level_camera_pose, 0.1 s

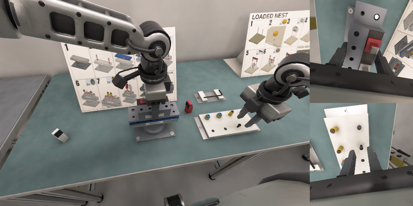R 318 380 244, 0 100 0, 29 0 -96, 27. L -5 324 259, 0 100 0, -16 0 99, 58. Base. Head -13 50. Camera 1308, 0 76 65, 100 0 0
R579595311500600500529500404027 L499581315500600500484500599058 B500500500 E500500

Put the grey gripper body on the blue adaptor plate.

L499581315500600500484500599048
